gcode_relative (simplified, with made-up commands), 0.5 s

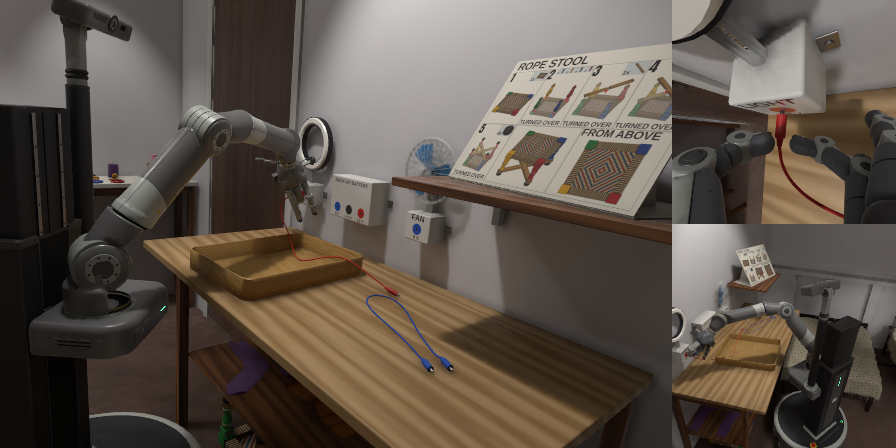R 434 701 163, 10 67 -73, 52 -66 -53, 16, tips 0 -23 159, 30 103 172, 0 16 160, -30 103 172. Base. Camera 569 -978 439, 2 98 -22, 100 0 8

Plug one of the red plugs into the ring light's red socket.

G91 G1 X-1.6 Y-0.7 Z-1.5 A-0.7 B0.8 C0.6 S16.3
M100 (thumb) 0.0 1.0 -0.8
M100 (index) 0.0 10.3 -7.9
M100 (ring) 0.0 11.2 -8.5
